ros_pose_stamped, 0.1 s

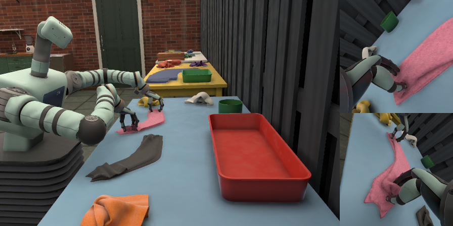R 455 64 16, 0 0 -100, 71 71 0, 29, tips 13 18 105, 18 59 105, 4 60 105. L 544 345 16, 0 0 -100, -98 -18 0, 31, tips 13 -17 105, 18 -61 106, 3 -60 105. Base. Camera 729 -1076 425, -7 96 -29, 100 6 -4
right_pose: {position: {x: 0.4548, y: 0.0638, z: 0.0161}, orientation: {x: 0.382, y: 0.924, z: 0.001, w: 0.002}}
right_gripper: {position: 0.0290}
right_thumb: {thumb_x: 0.0129, thumb_y: 0.0179, thumb_z: 0.1050}
right_index: {index_x: 0.0180, index_y: 0.0594, index_z: 0.1053}
right_middle: {middle_x: 0.0036, middle_y: 0.0596, middle_z: 0.1052}
left_pose: {position: {x: 0.5439, y: 0.3445, z: 0.0159}, orientation: {x: -0.768, y: 0.641, z: -0.001, w: 0.001}}
left_gripper: {position: 0.0312}
left_thumb: {thumb_x: 0.0126, thumb_y: -0.0167, thumb_z: 0.1048}
left_index: {index_x: 0.0176, index_y: -0.0614, index_z: 0.1055}
left_middle: {middle_x: 0.0034, middle_y: -0.0596, middle_z: 0.1052}
base: {forward: 0.0000, left: 0.0000, turn_left: 0.000}

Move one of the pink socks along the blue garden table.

right_pose: {position: {x: 0.4549, y: 0.0638, z: 0.0159}, orientation: {x: 0.382, y: 0.924, z: 0.001, w: 0.002}}
right_gripper: {position: 0.0385}
right_thumb: {thumb_x: 0.0130, thumb_y: 0.0157, thumb_z: 0.1051}
right_index: {index_x: 0.0170, index_y: 0.0671, index_z: 0.1053}
right_middle: {middle_x: 0.0036, middle_y: 0.0672, middle_z: 0.1051}
left_pose: {position: {x: 0.5439, y: 0.3445, z: 0.0155}, orientation: {x: -0.768, y: 0.641, z: -0.001, w: 0.001}}
left_gripper: {position: 0.0457}
left_thumb: {thumb_x: 0.0126, thumb_y: -0.0095, thumb_z: 0.1038}
left_index: {index_x: 0.0176, index_y: -0.0675, index_z: 0.1045}
left_middle: {middle_x: 0.0034, middle_y: -0.0663, middle_z: 0.1053}
base: {forward: 0.0000, left: -0.0002, turn_left: 0.000}
